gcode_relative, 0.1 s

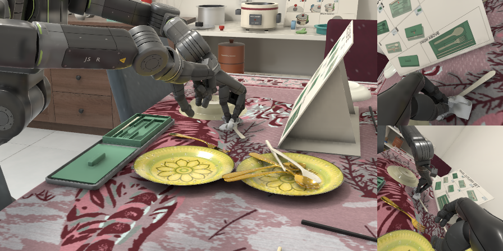R 460 -254 888, 21 27 -94, 58 74 34, 25, tips 15 27 124, 24 67 125, 6 67 125, -10 40 66, -22 39 60. L 554 19 774, 0 0 -100, -98 -18 0, 0, tips 17 -39 126, 25 -50 125, 6 -46 125, -10 -43 56, -22 -42 51. Base. Camera 479 -1302 1197, -3 95 -32, 100 3 -1

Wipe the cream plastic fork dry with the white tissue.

T2 G91 G1 X1.0 Y-7.2 Z-0.4
